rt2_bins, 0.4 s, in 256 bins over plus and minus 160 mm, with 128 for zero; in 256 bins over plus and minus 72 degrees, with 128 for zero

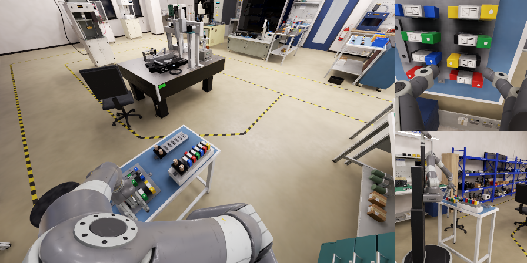R 304 461 95, 12 9 -99, -78 -60 -16, 80, tips 0 -53 176, 30 121 160, 0 50 178, -30 125 157. Base. Camera 20 145 809, 69 -10 -72, -14 -99 0

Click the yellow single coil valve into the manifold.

0 128 127 118 128 128 129 120 128 128 128 128 127 128 128 128 128 128 128 128 128 128 128
